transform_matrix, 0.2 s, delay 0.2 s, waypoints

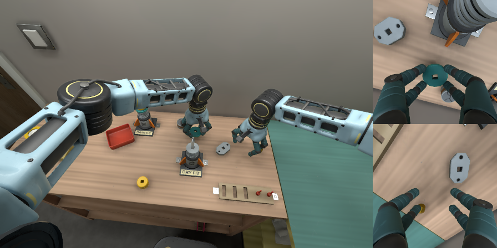R 506 -162 906, 0 0 -100, 67 75 0, 57, tips 19 -37 131, 19 37 131, -19 36 131, -19 -37 131. L 541 37 905, 1 0 -100, -38 93 -1, 32, tips 19 24 130, 19 -24 131, -19 -24 130, -19 25 130. Base. Camera 130 10 1482, 60 10 -79, 15 -99 0
right matrix: -0.746 0.666 0.000 0.506 0.666 0.746 0.002 -0.162 0.001 0.002 -1.000 0.906; gripper: 0.057; thumb: 0.019 -0.037 0.131; index: 0.019 0.037 0.131; middle: -0.019 0.036 0.131; ring: -0.019 -0.037 0.131
left matrix: -0.927 -0.376 0.006 0.541 -0.376 0.927 -0.003 0.037 -0.004 -0.005 -1.000 0.905; gripper: 0.032; thumb: 0.019 0.024 0.130; index: 0.019 -0.024 0.131; middle: -0.019 -0.024 0.130; ring: -0.019 0.025 0.130
base: 0.000 0.000 0.000

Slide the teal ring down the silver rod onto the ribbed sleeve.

right matrix: -0.744 0.668 0.005 0.505 0.668 0.744 0.000 -0.162 -0.004 0.004 -1.000 0.906; middle: -0.019 0.037 0.131
left matrix: -0.968 -0.251 0.000 0.519 -0.251 0.968 0.000 0.033 0.000 0.000 -1.000 0.964; gripper: 0.018; thumb: 0.019 0.018 0.129; index: 0.019 -0.013 0.127; middle: -0.019 -0.013 0.127; ring: -0.019 0.013 0.127
